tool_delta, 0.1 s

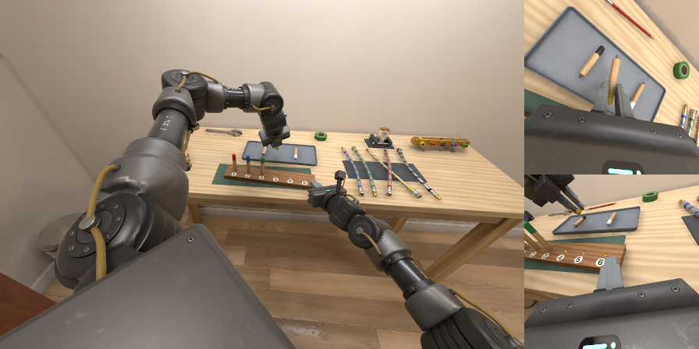R 187 502 537, -20 33 92, 98 0 21, 0. L 57 462 743, 11 81 58, 94 -26 20, 13. Camera 535, 0 65 76, 100 0 0

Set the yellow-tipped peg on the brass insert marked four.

R493501502500498500500 L498500492497501481495
